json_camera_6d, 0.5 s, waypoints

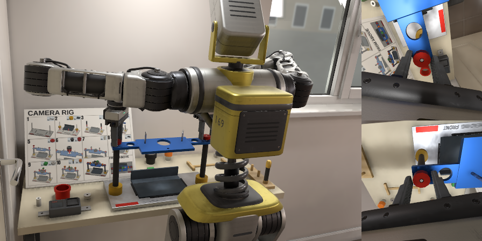R 100 59 1314, -8 95 30, -86 8 -50, 40. L -226 71 1189, -8 95 31, -16 29 -94, 39. Base. Camera 668, 8 -95 -30
{"right": {"position": [0.100, 0.059, 1.314], "rotation": [0.498, 0.304, -0.812, -0.863, 0.084, -0.498], "gripper": 0.040}, "left": {"position": [-0.226, 0.071, 1.189], "rotation": [0.985, 0.122, -0.126, -0.157, 0.294, -0.943], "gripper": 0.039}, "base": [0.000, 0.000, 0.000]}

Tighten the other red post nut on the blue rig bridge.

{"right": {"position": [0.101, 0.059, 1.314], "rotation": [-0.232, 0.279, -0.932, -0.970, -0.145, 0.198], "gripper": 0.029}, "left": {"position": [-0.226, 0.071, 1.189], "rotation": [0.575, 0.290, -0.765, -0.815, 0.116, -0.568], "gripper": 0.029}, "base": [0.000, 0.000, 0.000]}
